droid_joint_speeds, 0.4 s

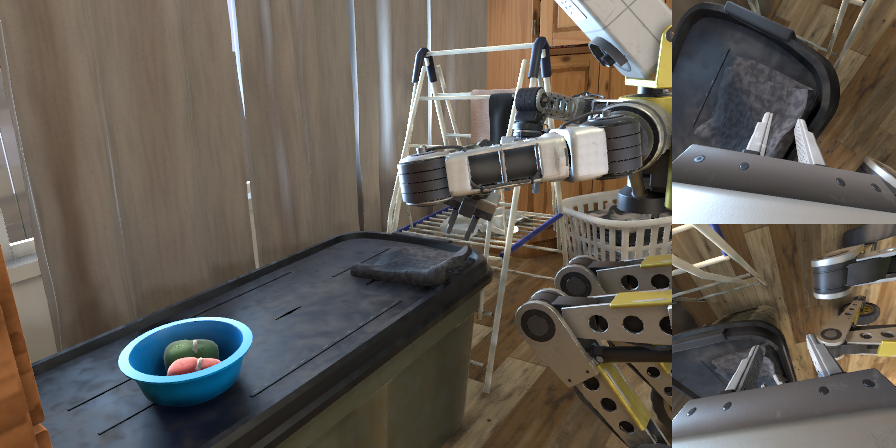R joints 86 45 -75 130 -84 89 -5, 319 -96 606, 0 20 -98, -100 0 0, 61. L joints 82 43 -93 132 54 -77 19, 393 84 532, 43 -18 -88, -88 -31 -36, 32. Torso joints 10. Camera -188 1173 917, 64 -72 -28, -76 -64 -7

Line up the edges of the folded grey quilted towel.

[0.01, 0.00, 0.01, 0.00, 0.01, 0.01, 0.00, 0.44, -0.02, -0.32, 0.24, -0.68, 0.37, -0.12, 0.70, 0.68, -0.003]
